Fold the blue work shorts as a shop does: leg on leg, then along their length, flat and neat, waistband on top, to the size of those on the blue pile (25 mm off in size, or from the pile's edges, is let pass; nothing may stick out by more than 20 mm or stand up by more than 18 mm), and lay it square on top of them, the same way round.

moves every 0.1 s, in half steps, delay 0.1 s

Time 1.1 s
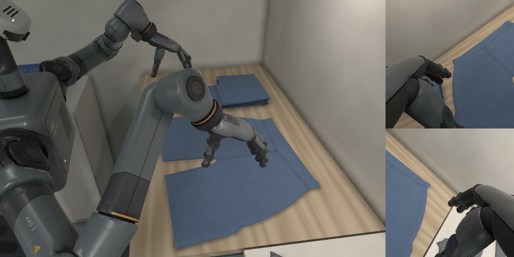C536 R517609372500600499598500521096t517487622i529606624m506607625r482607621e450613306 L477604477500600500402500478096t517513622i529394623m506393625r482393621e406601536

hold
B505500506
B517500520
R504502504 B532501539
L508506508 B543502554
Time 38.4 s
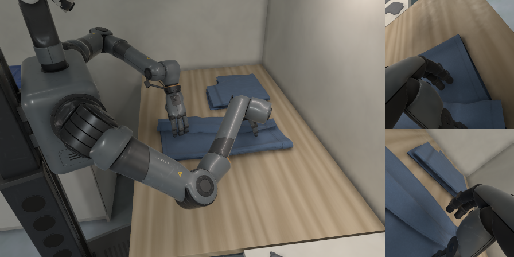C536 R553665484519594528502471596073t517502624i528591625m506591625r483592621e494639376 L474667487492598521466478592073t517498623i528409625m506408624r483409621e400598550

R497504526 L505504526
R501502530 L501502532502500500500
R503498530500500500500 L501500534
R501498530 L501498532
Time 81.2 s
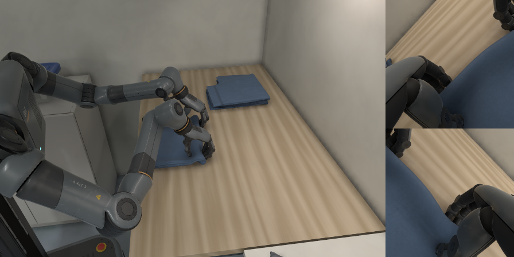C536 R497671450492600498596508526037t516517623i526572625m506570625r485569621e449641361 L494672496492600501401492509037t516482623i526427625m506429624r485431621e387640508

R494510498t501505501i499493500m500495500r500495500 L494510500t501496500i499505500m500505500r500505500
R494508498t501505500i499493499m500494499r500495500 Lt501496501i499506500m500505500r500505500
Rt501506500i499492499m500494500r500495500 L494512502t501496501i499506500m500505500r500505500
R496510498t501507500i499492499m500495500r500495500 L494512502t501495501i499507500m500505500r500506500
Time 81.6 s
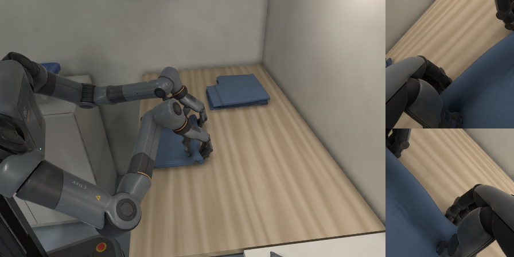C536 R496671450492600498596508526028t516520624i525566625m506564625r486563621e449642361 L493672496492600501401492509030t516479624i525432625m506434625r486437621e386640508

R494510498t501502500m500495500r501494500 L494512500t501494500i499507500m500506500r501506500
Ri499493500m500494500r501494500 L494512500t501493499i499508499m500506499r501506500
R496510498i500498499m500494499r501494499 L492512502t501497500i499510499m500506500r501506500
R494510498m500493499r501493499 L492512502i499506499m500506500r501506499
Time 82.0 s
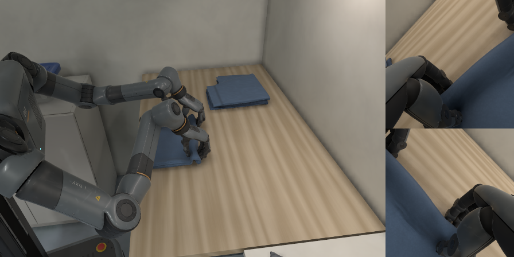C536 R496671450493600498596507526024t517520624i525562626m506559625r487557622e448642361 L492672495492600501401492509022t516476624i525437626m506439625r487443622e385641508

R494510498i500500499m500493499r501493499 L492512502i500504498m500506499r501507499
R494510498 L494512502t501496499m500507499r501506499
R494510498t500513498i500495499m500497498r500500499 L494510502i500502499m500507499
Rt501523495i499489497m500495497 Lm500506499r500503500
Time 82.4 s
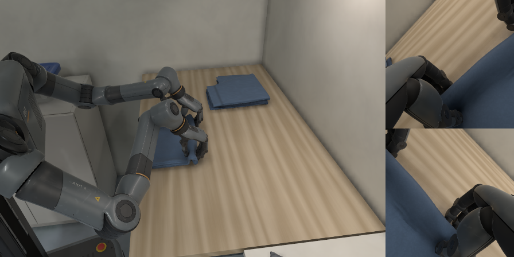C536 R494671450493600498596508526023t517519624i525562625m506555626r487552621e448642361 L491672495492600501401492509018t516477624i525439625m506445625r487450621e384641508

Rt503532491i499485495m500492496r500499500 Lm500507499
Rt503530491i499487495m500491496 L498510502t501489498i500504499m500504498r500499500
Ri499489495m500491496r500497500 Lt502478494i499510496m500506496
Rt502526491i499488495r500497499 Lt503468490i499515494m500509494
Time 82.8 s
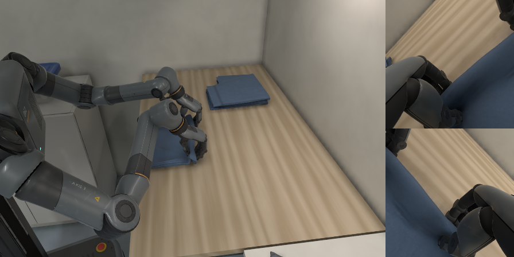C536 R494671450493600498596508526009t517529623i524556623m506554624r487553622e448643361 L490672495492600501401492509015t517476624i525441624m506447626r487451621e384641508

Rm500490496r500496499 L500512502i499513495
Ri499487496 Lm500509496
Rt503526491m500489496 Lt503471490i499512496m500510496r500502500
Rt503527491i499486495r500496499 Lt503470490
Rt503528490i499486494m500488495 Li499513495m500511495r500503499
Rt503529490i499485494 Lt503469489i499514494m500512495
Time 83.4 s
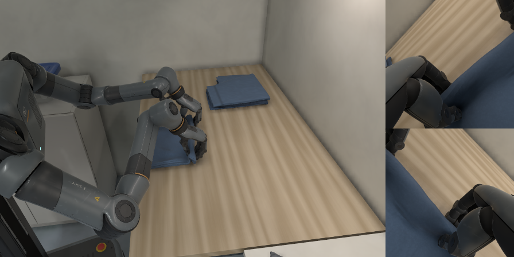C536 R494671450493600498596507526008t517529623i524555624m506553625r487551622e448643361 L490671495492600501401492509009t517472624i524445624m506448625r487450622e384641509

hold
R502510498m500488495
R502504498500500500500 L500504504
R502494498t503530489i499485494m500487494 L500496502500500498500t503468489
R502480498500500498500i499484494 L500482502500500496500m500512495
R500466498500500496500 L498466502i499514494m500512494
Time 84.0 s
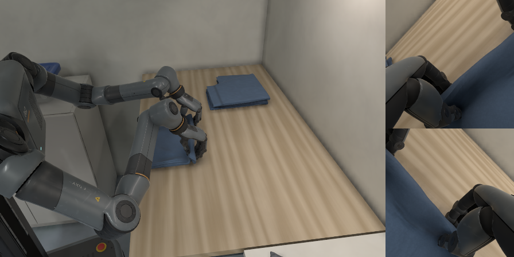C536 R494670450493600498596507526007t517529624i524555624m506552626r487551622e448643360 L490671495493600501401493509008t517472624i524446624m506449626r487451621e384641509

R498452498500500496500i499484493m500487494 L496452502498500496500
R498444498502500496500t503531489 L496444500498500494500i499514495
R494442500502500496500i499484493 L492440502500498494500t503469488
R492442498500500496500i499484493r500497499 L492440502i499514494
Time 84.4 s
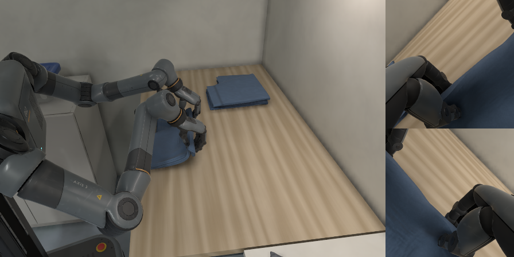C536 R494660450496600499596504526007t517529624i524554625m506552626r487550622e450641361 L490662495496600500401496509007t517471624i524446624m506449626r487451621e383640510

R490442498500500496500i499483493 L490442500500500498500i499515494
R490442498502500496500e514482507 L490440500500500496500
R490444498t503532488 L490440500500500496500
R490442498500500498500 L490440500t504468488
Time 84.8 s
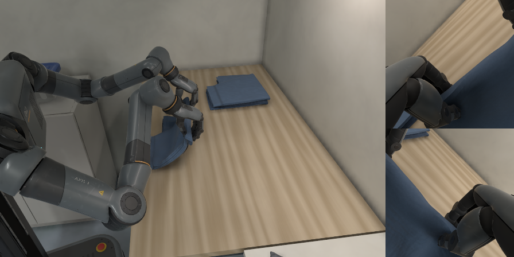C536 R492648450499600500596501526007t517529624i524554625m506552627r487550622e452638363 L488649495499600500400499508006t516471624i524447624m506449626r487451621e384637512

R490444496 L490442500m500512494
R490442496 L488442500
R488444496 L486440499i499515493
R486444499 L486442499
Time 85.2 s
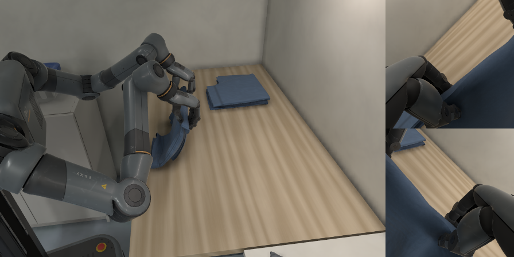C536 R490635450500600500596500526007t517530624i524554625m506552627r487550622e455634367 L485636495500600500400500509006t516471624i524447625m506449626r487451621e386633514

R486444499 L486440501
R486444497e524458509 L486442501
R488442496e542430486 L488440500
R490442496e543418478 L488440498
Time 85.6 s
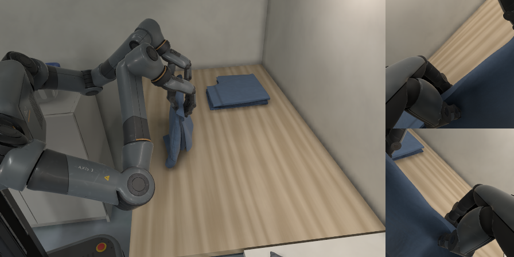C536 R486623450500600500596500526007t517530624i524554625m506552627r487550622e458628370 L483624495500600500400500509006t516471624i524447624m506449626r487451621e389629516

R492442496e535420483 L490440498
R492442498e528424487 L490442500
R492450498e520434491 L492448500
R494458498e514448494 L494454500500500498500e508468512
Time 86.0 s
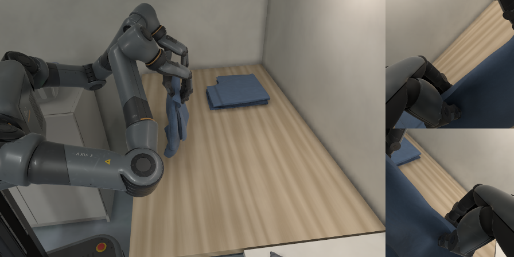C536 R484610449500600500596500526007t517530624i524554625m506552627r487550622e466611367 L480611494500600500400500509006t516471624i524447624m506449626r487451621e393623517

R498466498e508462496 L494464500e501468518
R498476498500502500500e506472498 L496474500e499472514
R498486498 L498486502e498484508
hold
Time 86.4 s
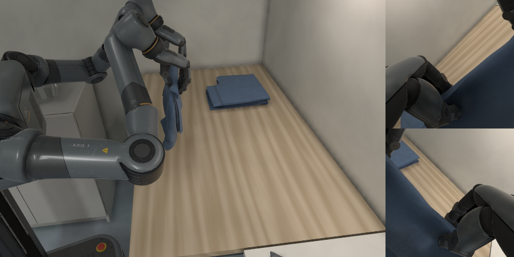C536 R483602449500600500597500526007t517530624i524554625m506552627r487550622e468602366 L479603494500600500400500509006t516471624i524447624m506449626r487451621e394617520

hold
hold
hold
hold
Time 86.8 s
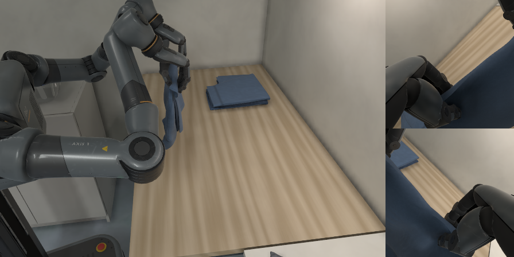C536 R483602449500600500597500526007t517530624i524554625m506552627r487550622e469601366 L479603494500600500400500509006t516471624i524447624m506449626r487451621e394616520

hold
hold
hold
hold
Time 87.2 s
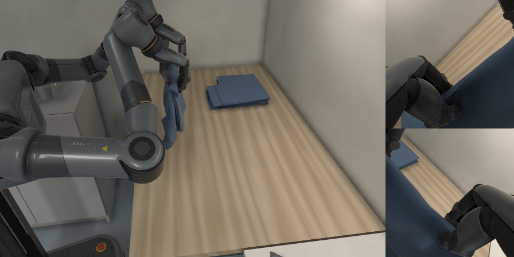C536 R483602449500600500597500526007t517530624i524554625m506552627r487550622e469601366 L479603494500600500400500509006t516471624i524447624m506449626r487451621e394616520

hold
hold
hold
hold
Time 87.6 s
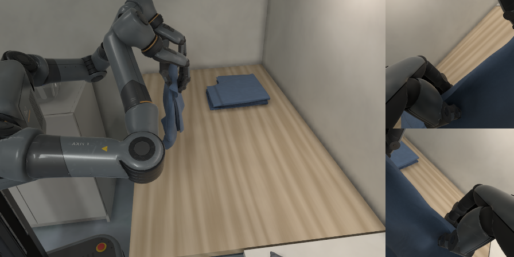C536 R483602449500600500597500526007t517530624i524554625m506552627r487550622e469601366 L479603494500600500400500509006t516471624i524447624m506449626r487451621e394616520

hold
hold
hold
hold
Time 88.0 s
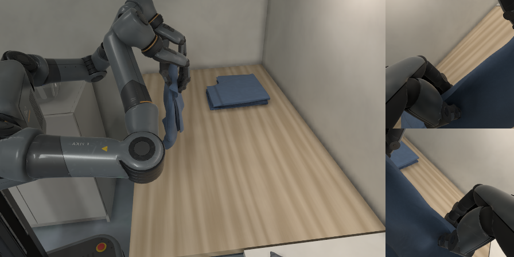C536 R483602449500600500597500526007t517530624i524554625m506552627r487550622e469601366 L479603494500600500400500509006t516471624i524447624m506449626r487451621e394616520

hold
hold
hold
hold
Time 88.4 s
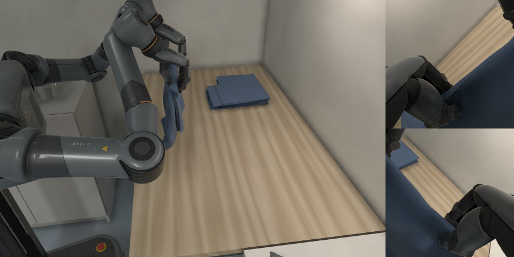C536 R483602449500600500597500526007t517530624i524554625m506552627r487550622e469601366 L479603494500600500400500509006t516471624i524447624m506449626r487451621e394616520

hold
hold
hold
hold
B500500504
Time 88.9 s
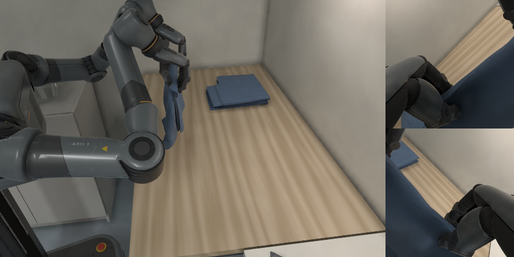C536 R483602449500600500597500526007t517530624i524554625m506552627r487550622e469601366 L479603494500600500400500509006t516471624i524447624m506449626r487451621e394616520

B502500514
B504500529
R500502504 B505500543
R500502506 L498500508 B506500554
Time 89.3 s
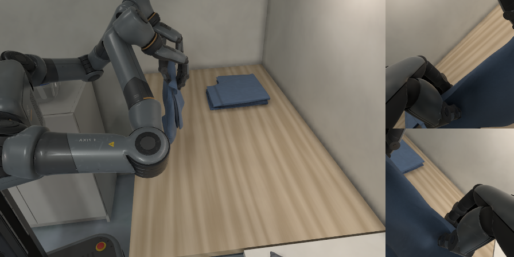C536 R482602456500600500595500531007t518530624i524554625m506552627r487550622e471601371 L475603501500600500400500503006t516471624i524447624m506449626r487451621e390616522

B507500562
R498498500500498500500 L496498502 B508501569
B508501573
R500500500i499482492 B509501574
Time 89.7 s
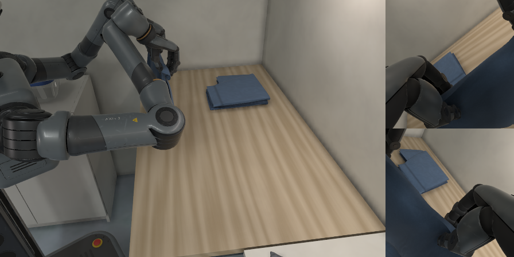C536 R472602482500600500587500550006t518530624i524554625m506552627r487550622e478601394 L457603525500600500401500483006t516471624i524447624m506449626r487451621e371616527

L496498502 B509501572
B508501568
B507501561
L500498498 B506500552
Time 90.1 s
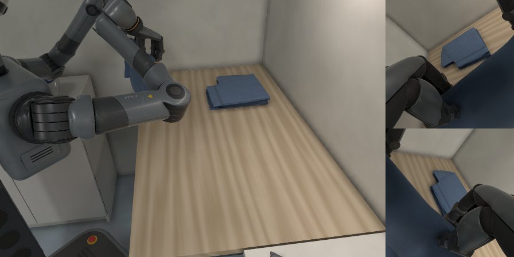C536 R455602508500600500574500567006t519530624i524554625m506552627r487550622e480601423 L431603546500600500407500463006t516471624i524447624m506449626r487451621e346616530

B505500540
R504500496 L502498498 B504500528
B502500514
R504500496500502500500 L504498498 B503500504
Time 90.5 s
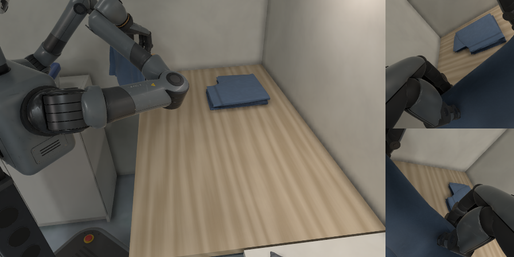C536 R445602519500600500566500575006t519530624i524554625m506551626r487549622e479601440 L417603554501600500412501452006t515471624i524447624m506449626r487451621e332616528

R504498494 B511500499
B523500499
B535500499
B545500499
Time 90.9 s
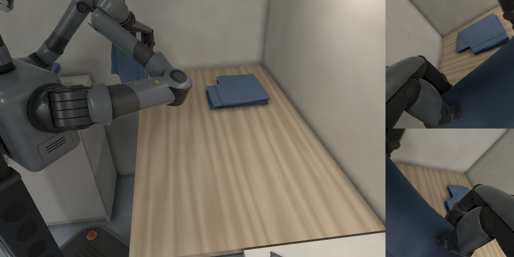C536 R448601523501600501566499575006t519530624i524554625m506551626r487549622e482601445 L420602559501600501412501452006t515471624i524447624m506449626r487451621e335616532

B553500499
B558500499
B561500499
B560500500
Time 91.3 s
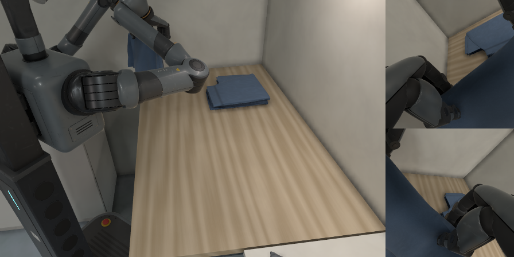C536 R465602547500600500566500575006t519530624i524554625m506551626r487549622e499601469 L437603582500600500412501452006t515471624i524447624m506449626r487451621e352616557

B557500500
B553500500
B545500500
L498496496500500500500 B535500500
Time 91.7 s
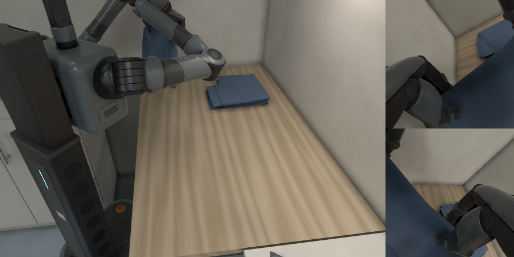C536 R477602565500600500566500575006t519530624i524554625m506551626r487549622e509601484 L449603600500600500412500452006t515471624i524447624m506449626r487451621e362616572

L496496496 B524500500
B512500500
B504500496
B501500486
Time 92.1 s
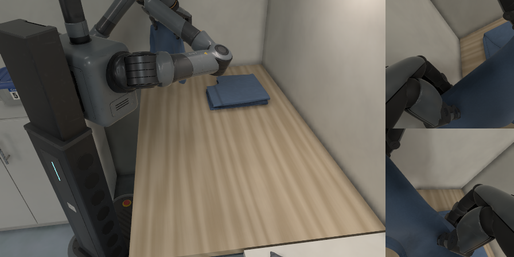C536 R483602572500600500567500575006t519530624i524554625m506551626r487549622e516601494 L455603608500600500412500453006t515471624i524447624m506449626r487451621e369616581

B503500471
R506502500 L504500500 B505500457
B507500445
R508502498 L506500500 B508500436
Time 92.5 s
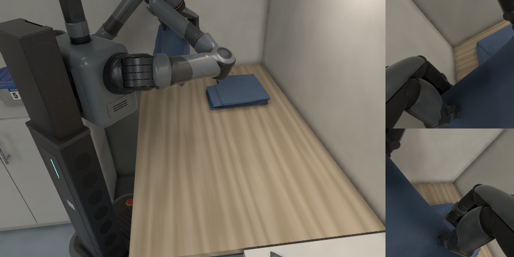C536 R493602564501600500573500568006t519530624i524554625m506551627r487549622e518601486 L469603602501600500408500461006t515471624i524447624m506449626r487451621e379616584

B509500431
B509499428
L500498498 B509499427
B509499429
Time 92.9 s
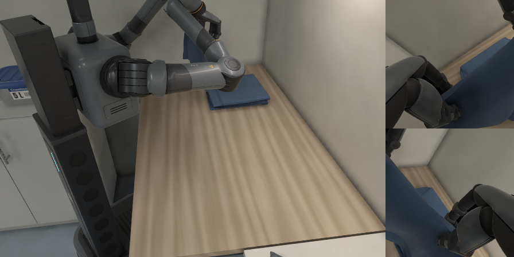C536 R515602545500600500586500551006t518530624i524554625m506552627r487549622e523601464 L499603588500600500402500481006t516470624i524447624m506449626r487451621e406616589

B508499435
B507500443
L496498500 B506500454
R496498500 L494498502 B505500467
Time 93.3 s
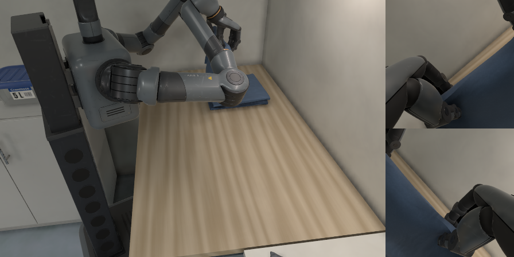C536 R531602524500600500594500534006t518530624i524554625m506552627r487550622e523601442 L524603569500600500400500500006t517470624i524447624m506449626r487451621e434616588

L496500504 B503500481
L496500504
R496498504 L494498504
hold
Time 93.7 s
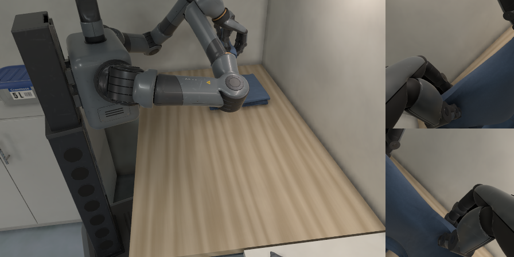C536 R535602518500600500596500529006t517530624i524554625m506552627r487550622e522601434 L529603563500600500400500506006t517470624i524447624m506449626r487451621e443616586

L498498502
hold
hold
hold
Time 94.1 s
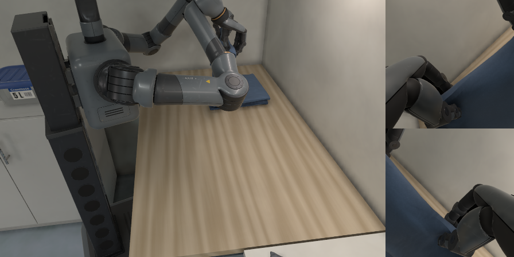C536 R534602519500600500596500529006t517530624i524554625m506552627r487550622e522601435 L529603564500600500400500505006t517470624i524447624m506449626r487451621e442616587

R498498498
hold
hold
R500500500
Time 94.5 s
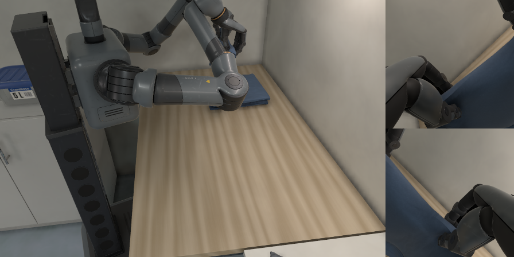C536 R534602519500600500596500529006t518530624i524554625m506552627r487550622e522601435 L528603564500600500400500505006t517470624i524447624m506449626r487451621e442616587

hold
hold
hold
hold
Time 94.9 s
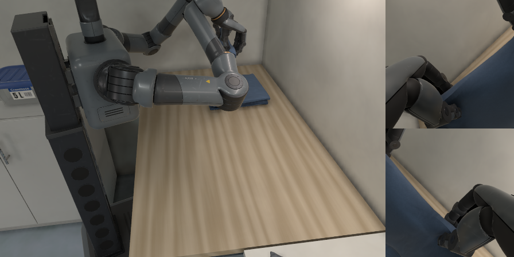C536 R534602519500600500596500529006t518530624i524554625m506552627r487550622e522601435 L528603564500600500400500505006t517470624i524447624m506449626r487451621e442616587

hold
hold
hold
hold
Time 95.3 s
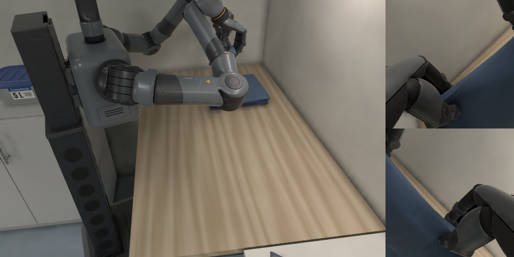C536 R534602519500600500596500529006t518530624i524554625m506552627r487550622e522601435 L528603564500600500400500505006t517470624i524447624m506449626r487451621e443616587

hold
hold
hold
hold
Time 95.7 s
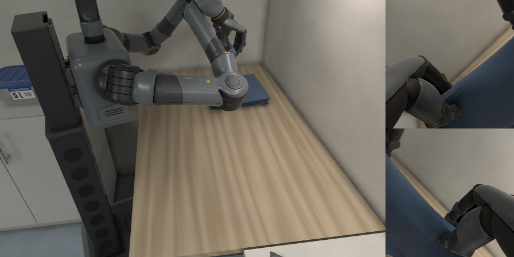C536 R534602519500600500596500529006t518530624i524554625m506552627r487550622e522601435 L529603564500600500400500505006t517470624i524447624m506449626r487451621e443616587

hold
hold
hold
hold
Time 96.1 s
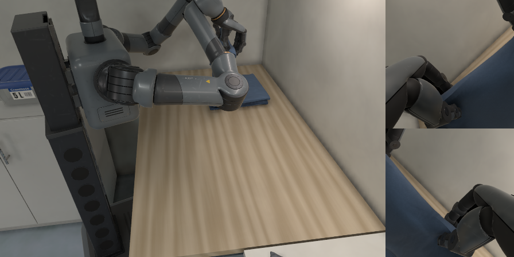C536 R534602519500600500596500529006t518530624i524554625m506552627r487550622e522601435 L529603564500600500400500505006t517470624i524447624m506449626r487451621e442616587

hold
hold
hold
hold
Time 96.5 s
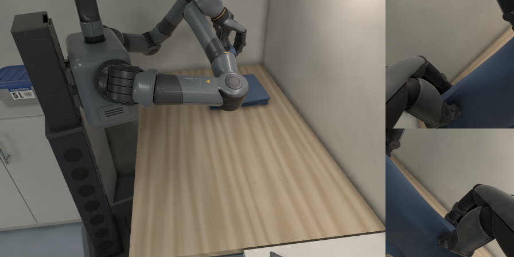C536 R534602519500600500596500529006t518530624i524554625m506552627r487550622e522601435 L528603564500600500400500505006t517470624i524447624m506449626r487451621e442616587

hold
hold
hold
hold
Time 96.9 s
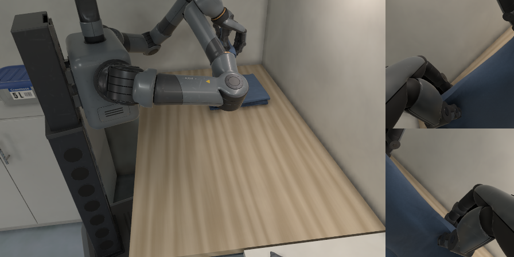C536 R534602519500600500596500529006t518530624i524554625m506552627r487550622e522601435 L528603564500600500400500505006t517470624i524447624m506449626r487451621e442616587

hold
hold
hold
hold
